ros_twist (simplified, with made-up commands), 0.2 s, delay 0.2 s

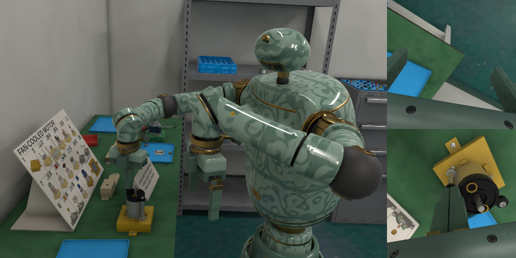R 579 -86 123, 0 0 -100, -79 62 0, 0. L 480 287 269, 0 0 -100, 0 100 0, 110. Base. Camera 749 907 672, -34 -88 -33, -94 34 5

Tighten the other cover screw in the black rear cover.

right_twist: {linear: {x: 0.003, y: -0.004, z: -0.001}, angular: {x: 0.00, y: 0.00, z: 2.03}}
right_gripper: {position: 0.012}
left_twist: {linear: {x: 0.000, y: 0.000, z: 0.000}, angular: {x: 0.00, y: 0.00, z: 0.00}}
left_gripper: {position: 0.110}
cmd_vel: {linear: {x: 0.000, y: 0.000}, angular: {z: 0.00}}
